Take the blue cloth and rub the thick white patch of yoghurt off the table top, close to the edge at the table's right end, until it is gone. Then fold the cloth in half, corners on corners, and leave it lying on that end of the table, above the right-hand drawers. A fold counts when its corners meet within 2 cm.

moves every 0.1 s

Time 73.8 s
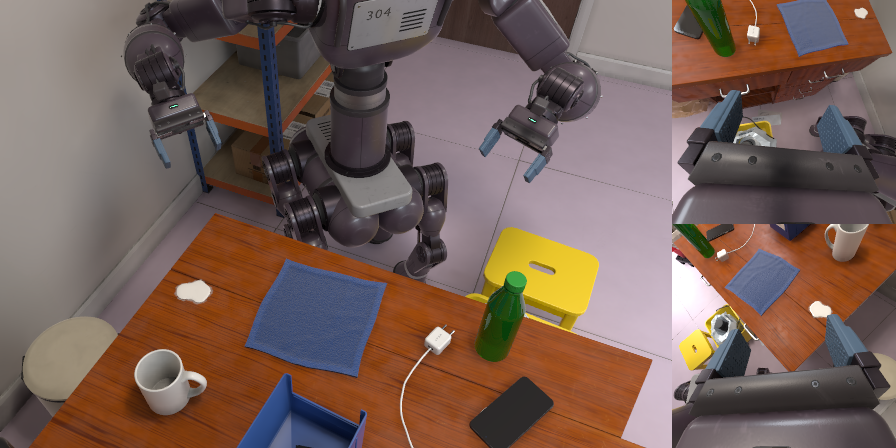C547 R433689470543555428413504452094e395683585 L586693470441557443429497571094e649709563

R500500500500500500497
R503501496500501500500
R507504491501502500488
R514508482502504501500
R520513473503506501485
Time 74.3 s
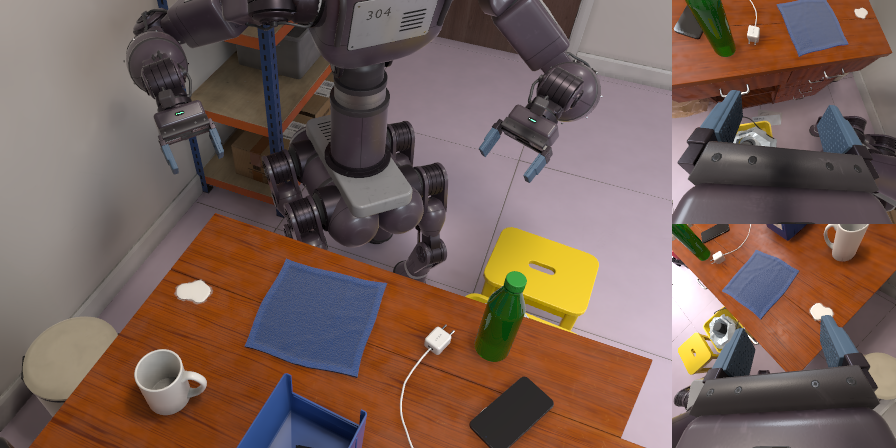C547 R437692465539556427411504455076e394686580 L586693470441557443429497571094e649709563

R526515465504507501500
R529517462505508501491
R531516462506510501500
R531515464507513501491
R530514466509517502500
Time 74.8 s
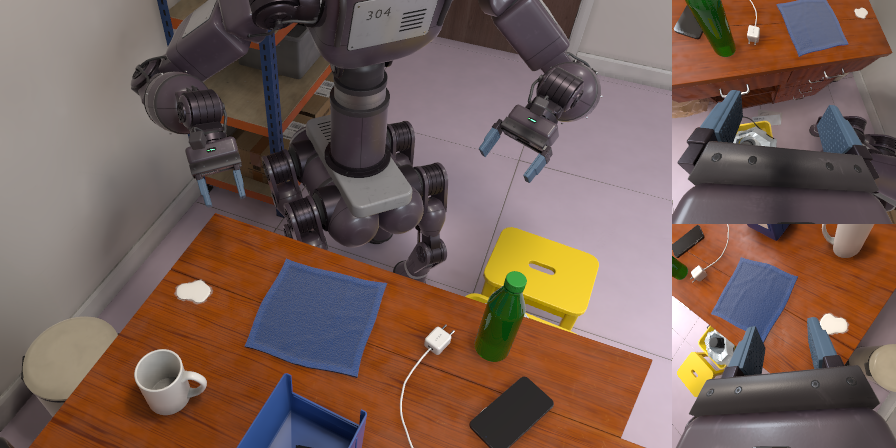C547 R453700446526564428404507472054e396701550 L586693470441557443429497571094e649709563

R528514468511521503491
R527512470513523503500
R528511472513524502492e530513424
R528510474513524502500e525499426
R527510476512523503497e520487430
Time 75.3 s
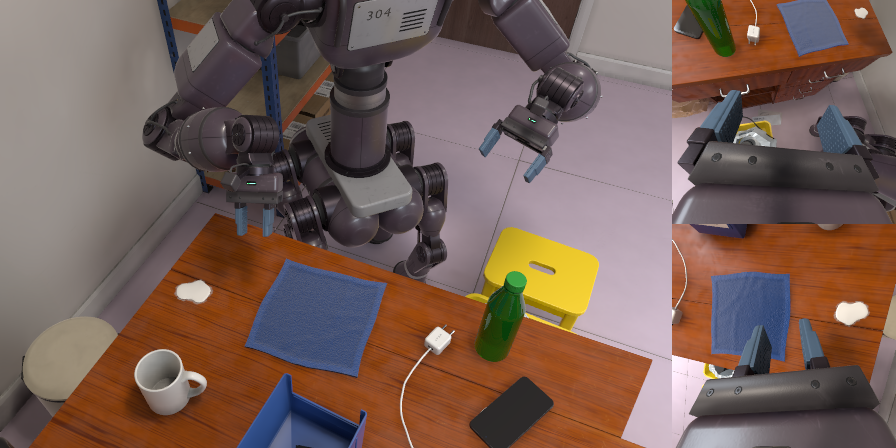C547 R467706432495580440401504513034e409710512 L586693470441557443429497570094e649709563

R522507481510518503500e514481442
R516506487507513501500e509483459
R509503493504508500500e504488477
hold
hold
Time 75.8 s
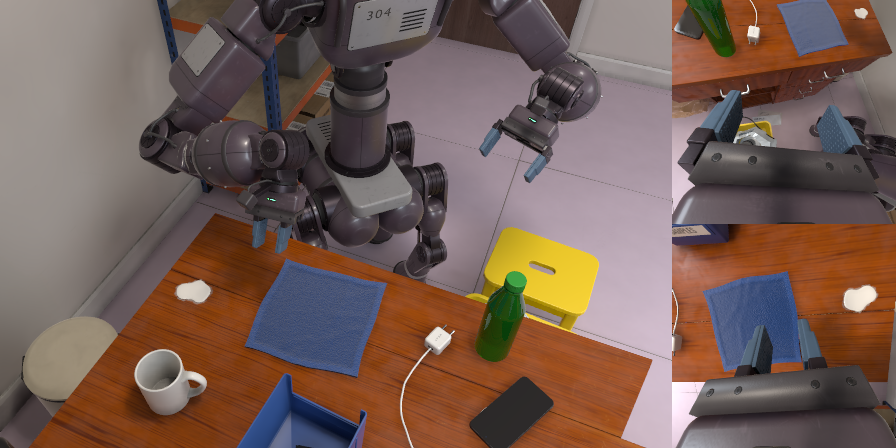C547 R473708427484584448405500530034e414702494 L586693470441557443429497570094e649709563

R500501500
hold
R500502499
R499508499e493494501
R497518497e486486501
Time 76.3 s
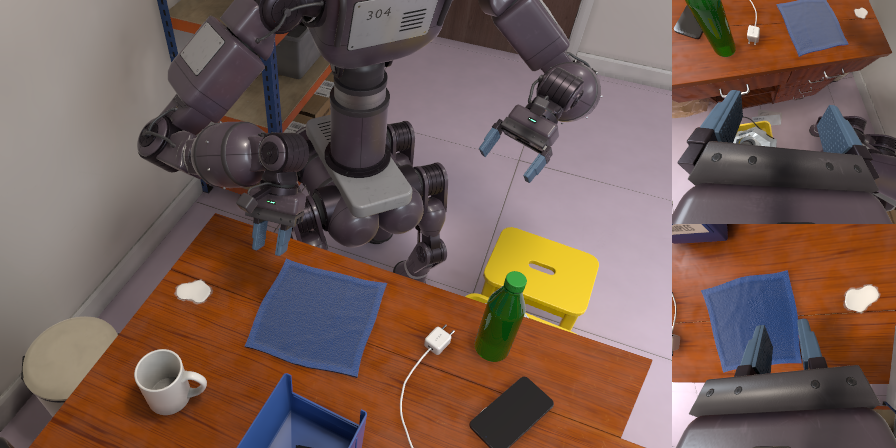C547 R473710427484584448405500530034e413702494 L586693470441557443429497571094e649709563

R495531494e480478501
R494541493e481478501
R493547492e489491505
R493547492501500500500e498505508
R495541493
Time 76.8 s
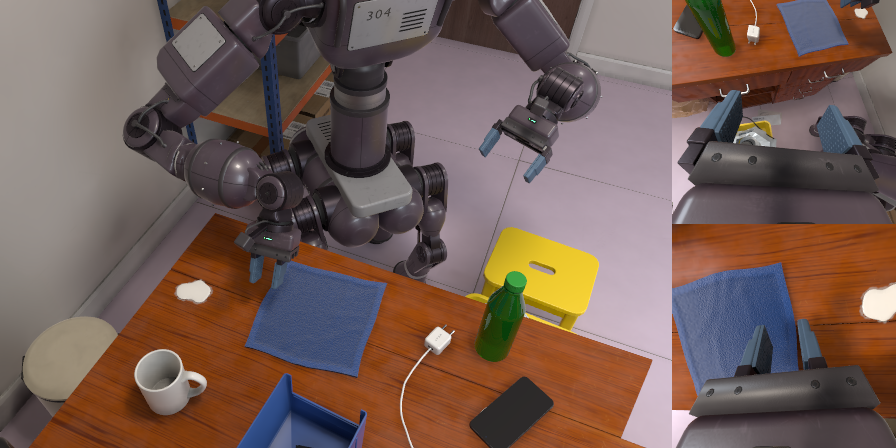C547 R471730423484584449405500530034e407696495 L586693470441557443429497571094e649709563

R496532495
R498526498
R499522499
R500519500
R500516500
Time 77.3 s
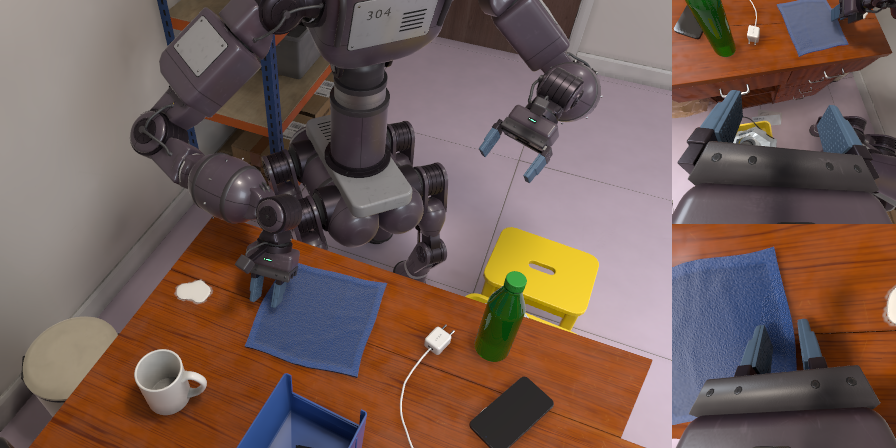C547 R470744422484585449405499530034e408701498 L586693470441557443429497571094e649709563

R500509500
hold
hold
hold
R500503500500500500466
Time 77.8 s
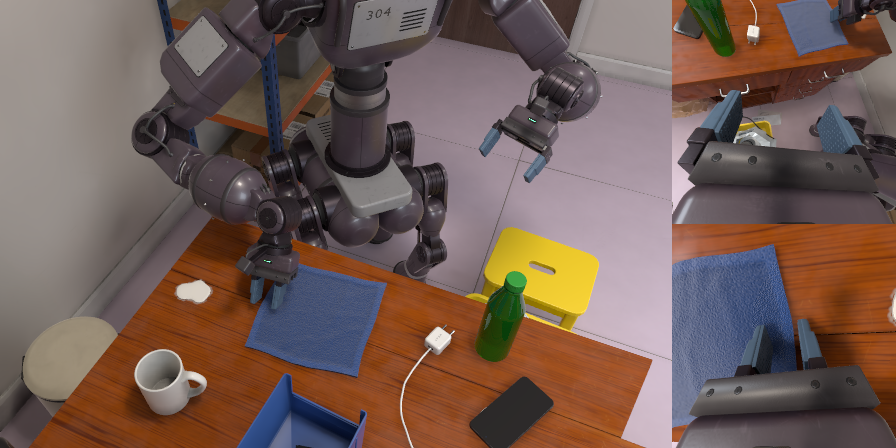C547 R470745422484584449405500530034e409701499 L586693470441557443429497571094e649709563

hold
hold
hold
hold
hold
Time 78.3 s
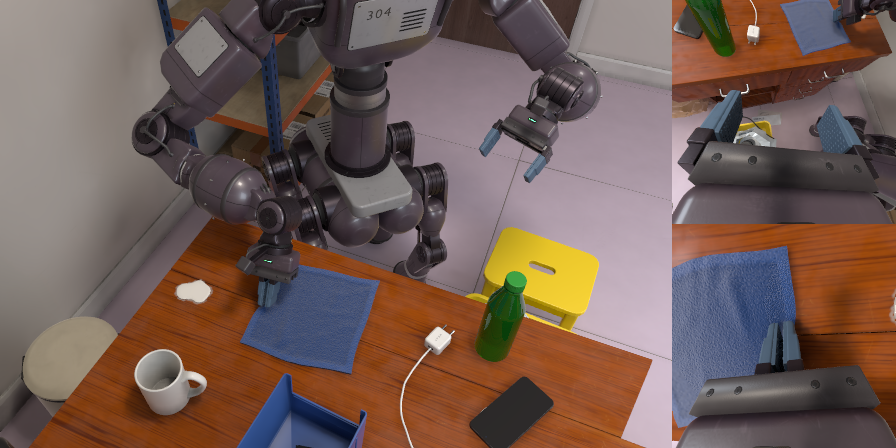C547 R470744422484584448405501530004e409702499 L586693470441557443429497571094e649709563

hold
hold
hold
R494501500
R487498501
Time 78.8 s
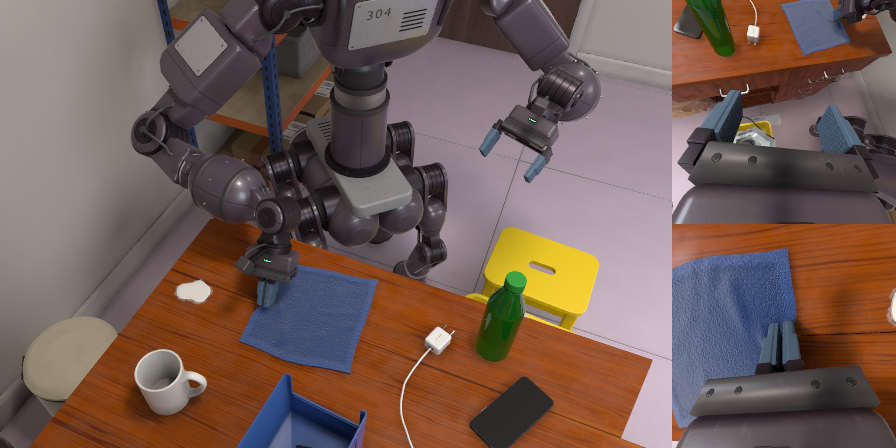C547 R469744422484584448405500530004e408701499 L586693470441557443429497571094e649709563

R477492502
R469486504
R464483505
R461485506
R458489508
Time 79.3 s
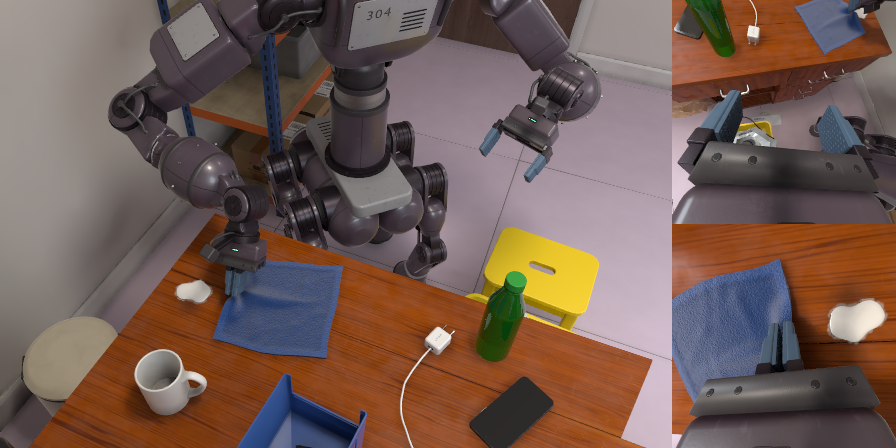C547 R452738424484584449405500530004e397691506 L586693470441557443429497571094e649709563

R454494512
R452498515
R452500516
R453500515
R454501515e483472527
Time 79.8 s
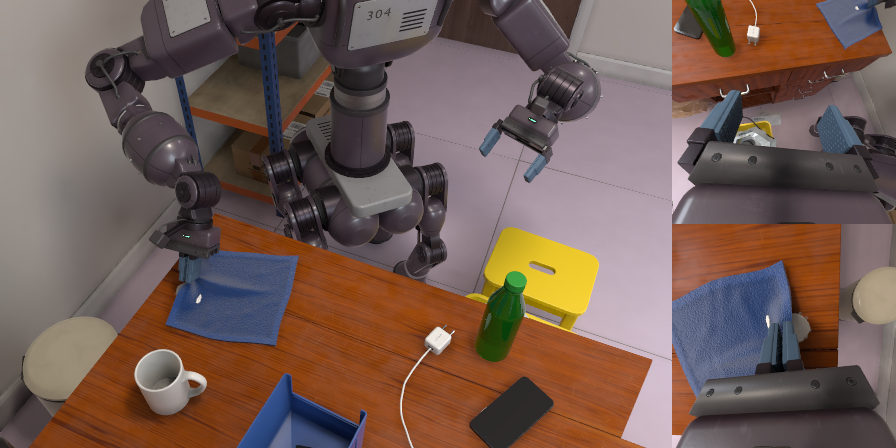C547 R427737431484584448405500530004e385678520 L586693470441557443429497571094e649709563

R460500512e487476522
R471500509
R484500505501500500500
R493501502
hold
